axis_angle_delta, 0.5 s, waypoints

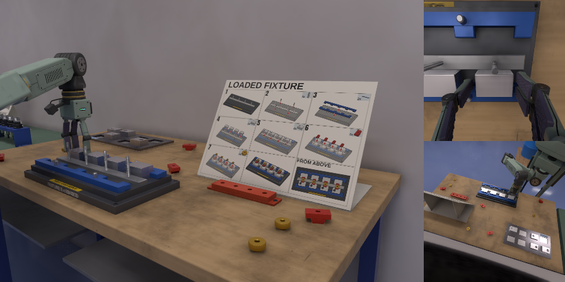R 534 -79 932, 0 0 -100, -42 91 0, 72. Base. Camera 448 -1133 1164, 44 87 -22, 89 -46 -2

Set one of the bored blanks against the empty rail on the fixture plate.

position: 2.4 5.9 3.3; rotation: 0.83 0.49 0.27 0.1; gripper: 7.7
